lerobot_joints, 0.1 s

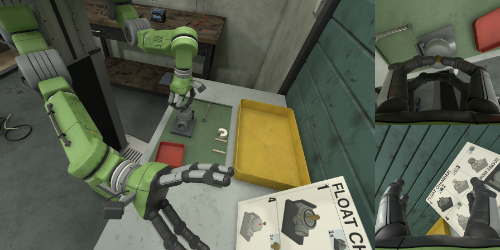R joints 25 -33 95 25 121 -31 39, 671 -357 293, 99 -1 11, 9 -59 -80, 126, tips 18 -74 147, 18 74 147, -18 74 147, -18 -74 147. L joints -25 -31 89 50 127 138 -125, 425 38 118, 1 0 -100, -14 -99 0, 7, tips 18 12 130, 18 -11 131, -18 -5 129, -18 6 129. Torso joints 726. Base. Camera 657 -460 591, -26 64 -72, 90 43 7
{"right_j1.pos": 24.9, "right_j2.pos": -33.3, "right_j3.pos": 94.5, "right_j4.pos": 24.9, "right_j5.pos": 120.7, "right_j6.pos": -30.7, "right_j7.pos": 39.2, "right_grip.pos": 100, "right_thumb_x.pos": 18.4, "right_thumb_y.pos": -74.0, "right_thumb_z.pos": 146.6, "right_index_x.pos": 18.4, "right_index_y.pos": 73.9, "right_index_z.pos": 146.6, "right_middle_x.pos": -18.4, "right_middle_y.pos": 73.9, "right_middle_z.pos": 146.6, "right_ring_x.pos": -18.4, "right_ring_y.pos": -73.8, "right_ring_z.pos": 146.7, "left_j1.pos": -25.0, "left_j2.pos": -30.6, "left_j3.pos": 88.8, "left_j4.pos": 49.8, "left_j5.pos": 127.3, "left_j6.pos": 137.8, "left_j7.pos": -125.5, "left_grip.pos": 6, "left_thumb_x.pos": 18.0, "left_thumb_y.pos": 12.5, "left_thumb_z.pos": 130.3, "left_index_x.pos": 18.4, "left_index_y.pos": -10.7, "left_index_z.pos": 130.6, "left_middle_x.pos": -18.4, "left_middle_y.pos": -5.2, "left_middle_z.pos": 129.4, "left_ring_x.pos": -18.4, "left_ring_y.pos": 5.8, "left_ring_z.pos": 129.0, "t1.pos": 726.1, "forward.pos": 0.0, "left.pos": 0.0, "turn_left.pos": 0.0}

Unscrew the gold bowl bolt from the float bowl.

{"right_j1.pos": 24.8, "right_j2.pos": -33.0, "right_j3.pos": 94.3, "right_j4.pos": 24.8, "right_j5.pos": 120.8, "right_j6.pos": -30.7, "right_j7.pos": 39.2, "right_grip.pos": 100, "right_thumb_x.pos": 18.4, "right_thumb_y.pos": -73.8, "right_thumb_z.pos": 146.7, "right_index_x.pos": 18.4, "right_index_y.pos": 73.6, "right_index_z.pos": 146.7, "right_middle_x.pos": -18.4, "right_middle_y.pos": 73.6, "right_middle_z.pos": 146.7, "right_ring_x.pos": -18.4, "right_ring_y.pos": -73.6, "right_ring_z.pos": 146.7, "left_j1.pos": -26.0, "left_j2.pos": -26.2, "left_j3.pos": 82.7, "left_j4.pos": 53.6, "left_j5.pos": 124.2, "left_j6.pos": 142.3, "left_j7.pos": -98.4, "left_grip.pos": 0, "left_thumb_x.pos": 18.0, "left_thumb_y.pos": 8.4, "left_thumb_z.pos": 127.8, "left_index_x.pos": 18.4, "left_index_y.pos": -3.3, "left_index_z.pos": 126.6, "left_middle_x.pos": -18.4, "left_middle_y.pos": -0.9, "left_middle_z.pos": 126.5, "left_ring_x.pos": -18.4, "left_ring_y.pos": 1.5, "left_ring_z.pos": 126.7, "t1.pos": 726.1, "forward.pos": -0.2, "left.pos": 0.1, "turn_left.pos": 0.0}
